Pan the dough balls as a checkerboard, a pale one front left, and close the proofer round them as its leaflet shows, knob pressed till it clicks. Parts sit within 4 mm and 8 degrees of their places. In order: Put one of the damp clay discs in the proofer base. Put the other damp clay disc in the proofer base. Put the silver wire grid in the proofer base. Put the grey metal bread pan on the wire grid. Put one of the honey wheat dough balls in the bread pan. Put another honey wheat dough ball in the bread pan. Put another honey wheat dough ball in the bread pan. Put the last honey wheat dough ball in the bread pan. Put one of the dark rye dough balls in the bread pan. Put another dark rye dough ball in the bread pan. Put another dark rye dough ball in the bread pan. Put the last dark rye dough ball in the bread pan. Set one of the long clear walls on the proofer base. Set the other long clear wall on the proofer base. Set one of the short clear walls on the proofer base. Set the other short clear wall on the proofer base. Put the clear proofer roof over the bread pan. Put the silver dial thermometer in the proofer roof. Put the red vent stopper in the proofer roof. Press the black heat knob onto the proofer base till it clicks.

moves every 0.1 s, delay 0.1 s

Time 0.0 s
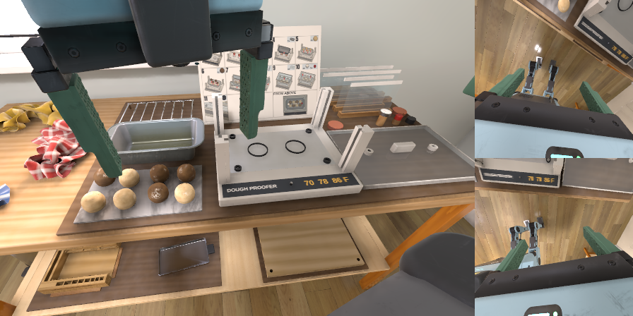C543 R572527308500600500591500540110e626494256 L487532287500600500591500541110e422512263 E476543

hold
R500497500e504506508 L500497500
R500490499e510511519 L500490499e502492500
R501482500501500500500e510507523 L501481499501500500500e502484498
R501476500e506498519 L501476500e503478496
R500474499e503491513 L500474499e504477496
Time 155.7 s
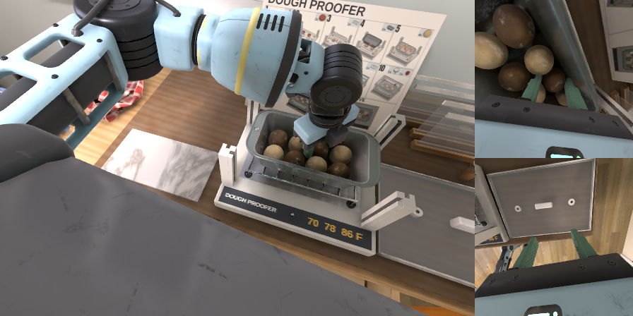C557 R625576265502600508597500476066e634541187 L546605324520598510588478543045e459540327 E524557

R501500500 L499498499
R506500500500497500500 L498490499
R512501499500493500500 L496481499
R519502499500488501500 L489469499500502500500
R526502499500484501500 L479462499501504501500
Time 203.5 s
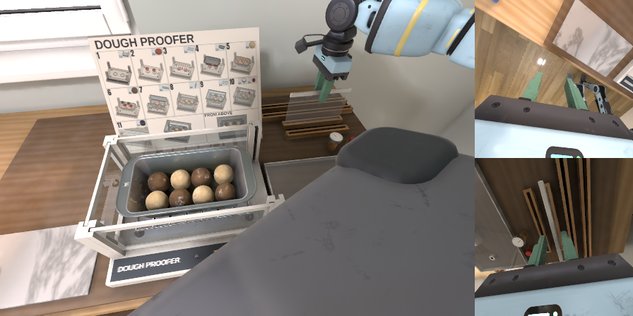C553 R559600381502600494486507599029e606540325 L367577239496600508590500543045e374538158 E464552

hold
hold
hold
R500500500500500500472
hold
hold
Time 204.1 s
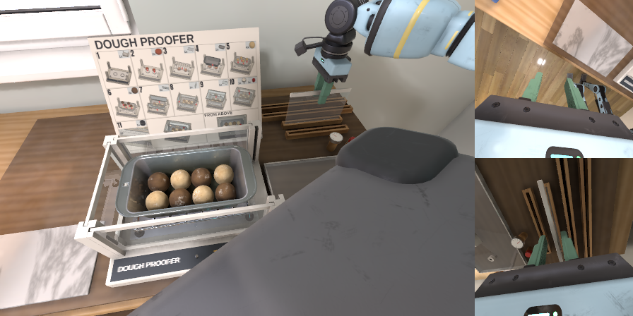C553 R559601381502600494486506599028e606540325 L367577239496600508590500543045e374538158 E464552

hold
hold
hold
R500495500
R500486500
R498472497500501500500
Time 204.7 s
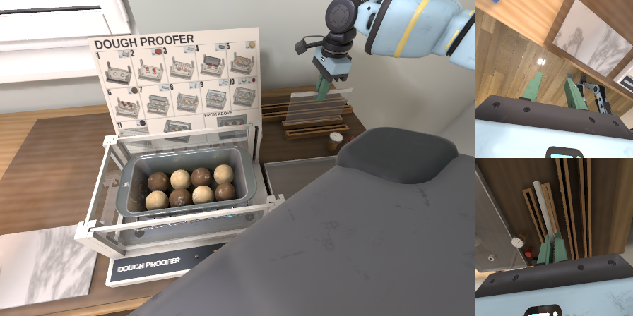C553 R559600381502600494486506599005e606540324 L367577239496600508590500543045e374538158 E464552

R496460494500504500500
R492455488500508500500
R487460480500513500500
R483468475500517500500e503491497 Le499500500
R482477474500518500500
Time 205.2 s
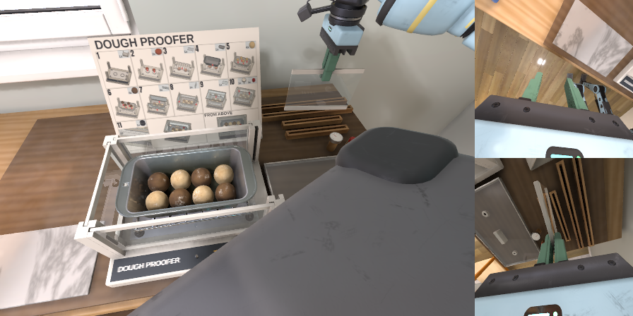C553 R555581376501600494498506600005e607537324 L367577239496600508590500543045e374538158 E464552

R481483474500517500500
R481486473500518500500
R481487474500518500500
R481488473500518500500
R482489474500518500500
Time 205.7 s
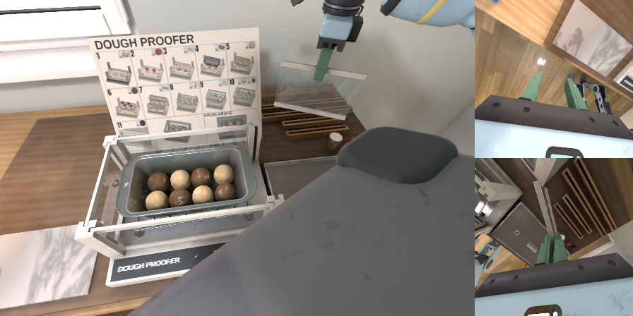C553 R544571360500600496536504593005e608535323 L367577239496600508590500543045e374538158 E464552

R482489474500518500500
R481488474500518500500
R481488474500518500500e493490503
R482489474500517500500e493488503
R482488474500518500500
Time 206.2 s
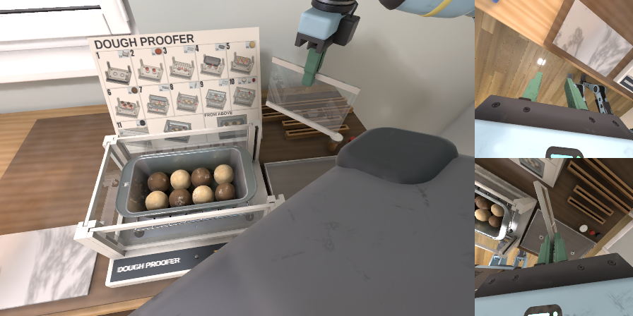C553 R534564345499600497565502576005e605531324 L367577238496600508590500543045e374538158 E464552

R482488473500518500500
R482489474499518500500
R481489474500518500500
R481489473500518500500
R482489473500518500500
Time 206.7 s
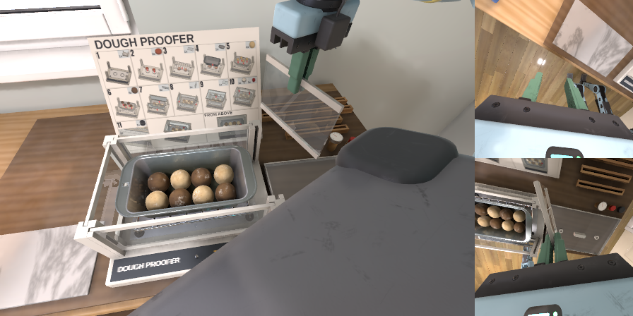C553 R524558331499600499587501549005e599525327 L367577238496600508590500543045e374538158 E464552

R482490474500518500500e484481503
R483494475500517500500
R484501477500516500500
R488509483500512500500
R493514491500506500500
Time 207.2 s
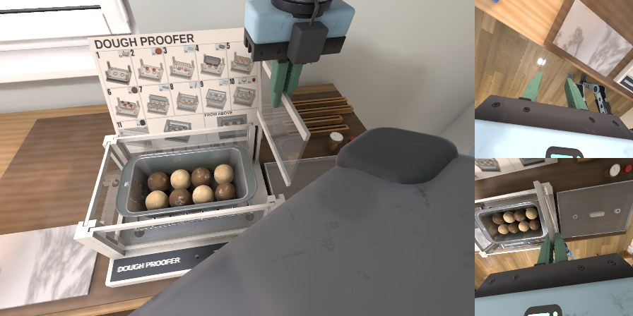C553 R514556317500600500598500519005e590516330 L367576238496600508590500543045e374538158 E464552

R498512497499503500500
R500505499
hold
hold
hold
hold
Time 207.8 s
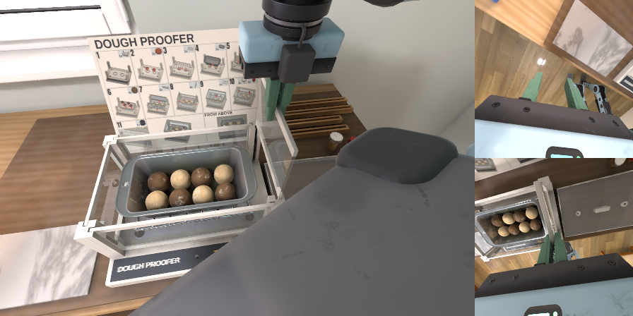C553 R513560316500600499599500515005e588516331 L367576238496600508590500543045e374538158 E464552

R500501501502500500500
R500502502503500500500
R501502501503500500500
R501502501502500500500
R500503501
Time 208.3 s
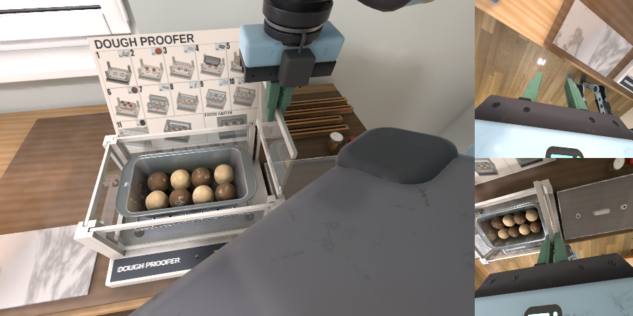C553 R513560316500600504599500515005e588516331 L367576238496600508590500543045e374538158 E464552

R500504500
R499503499
R497503499
R496502499
R497501500
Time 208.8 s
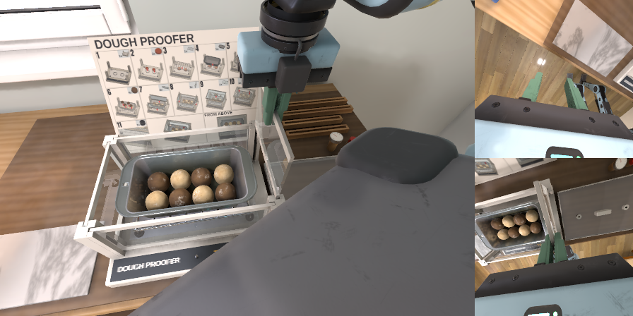C553 R513562316500600504599499515005e587517331 L367576238496600508590500543045e374538158 E464552

R498502500499500500500
R499503499498501500500
R501503500
R503504500
R504504501497501500500
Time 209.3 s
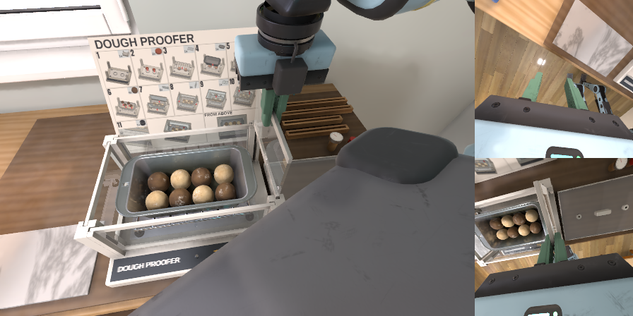C553 R512563316501600503599499515005e586517332 L367577238496600508590500543045e374538158 E464552

R504505502
R502506502
R500508503496501498500
hold
R500508502
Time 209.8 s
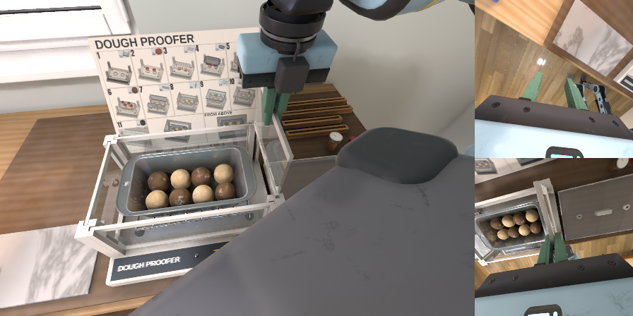C553 R513563317500600502599500515005e588518332 L367577239496600508590500543045e374538159 E464552

hold
hold
R501504502497500499500
R501499501498500499500
R500493501
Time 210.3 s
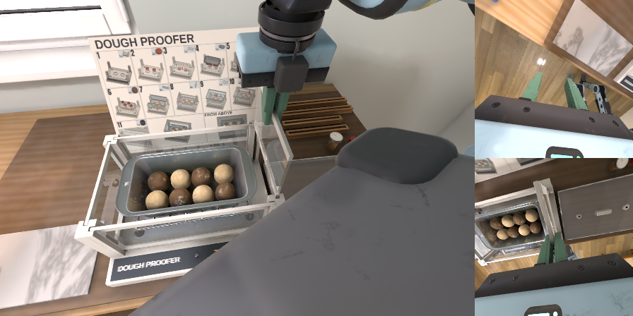C553 R513563317500600502599499515005e587518332 L367577238496600508590500543045e374538159 E464552

R500487500500500501500
R500487499
R501491499501500500500
hold
R499499500
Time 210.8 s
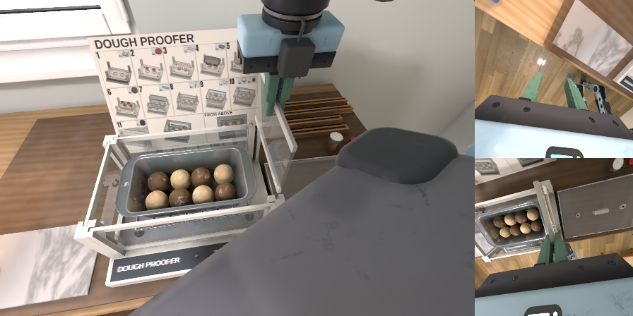C553 R513558317500600502599500515005e587516331 L367576238496600508590500543045e374538158 E464552

hold
hold
hold
R501502500501500500500e502497498
R502505499501501500500
R503506498501501500500
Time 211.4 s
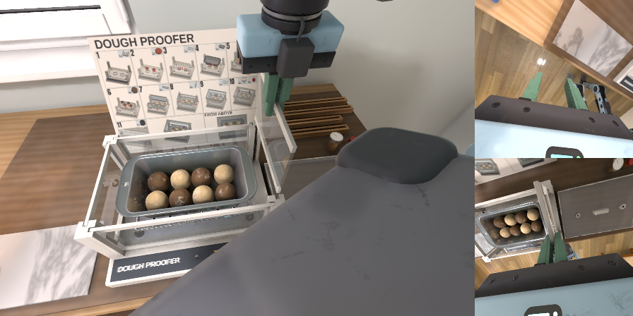C553 R513558317500600502599500515005e587515331 L367576238496600508590500543045e374538158 E464552

R502506499
R501505500501500500500
R500505500
R499504499
R497503499
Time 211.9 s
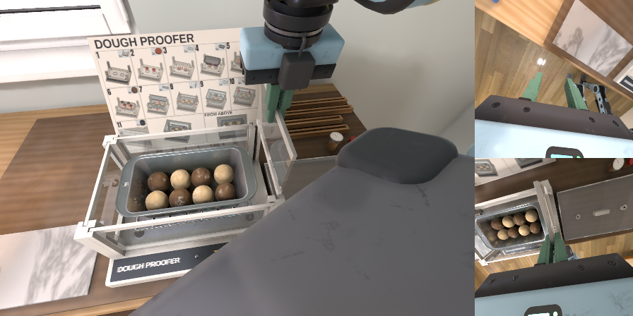C553 R514561316500600504599499514005e588516330 L367576238496600508590500543045e374538158 E464552

R496504500
R496502499500500500500
R498502499499501500500
R500502499498501501500
R501502500
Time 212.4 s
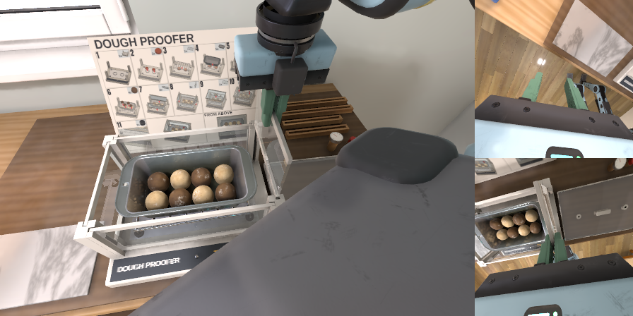C553 R512563316501600504599498515005e586516331 L367576238496600508590500543045e374538158 E464552

R502502501498500501500
R503501501
R503501502499500500500
R501502502499500499500
R498503502499500499500
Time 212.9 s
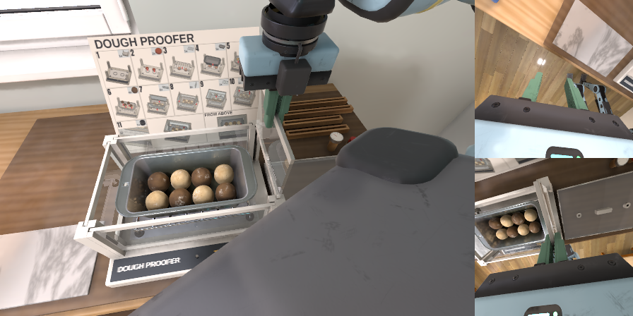C553 R513564316500600501599500514005e589518331 L367576238496600508590500543045e374538158 E464552

hold
hold
hold
R500506500
R500514500
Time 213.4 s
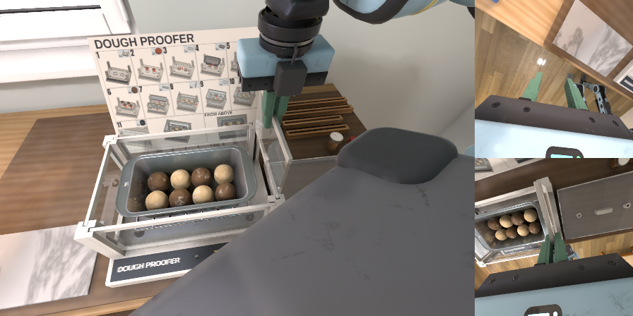C553 R513565317501600500599499514005e588518331 L367576238496600508590500543045e374538158 E464552

R500524500
R500531500
R500536500e500512503
R500537500e499512503
R500534500e498511503
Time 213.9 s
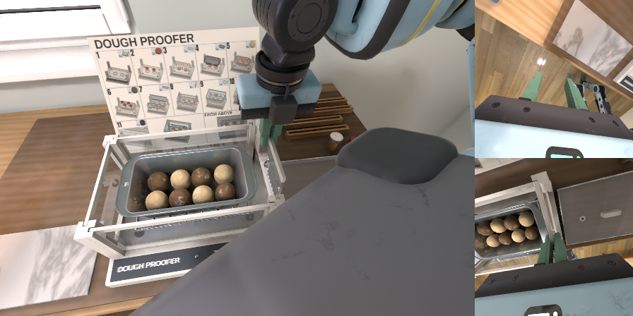C553 R513579317501600500599499514005e588524333 L367576238496600508590500543045e374538158 E464552

R500528500499500500500e499511503
R500521500
R500514500
R500506500
hold
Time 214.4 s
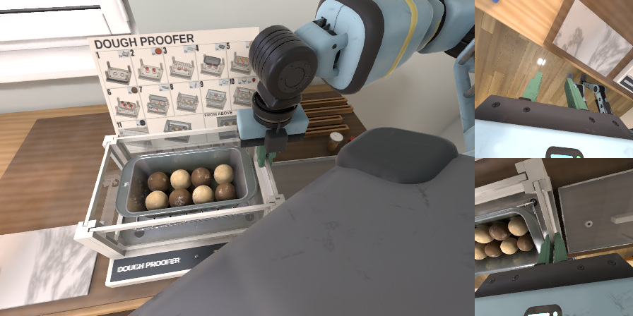C553 R513593317501600499599499514005e587530334 L367577238496600508590500543045e374538158 E464552

hold
R500501500500500500519
hold
hold
hold
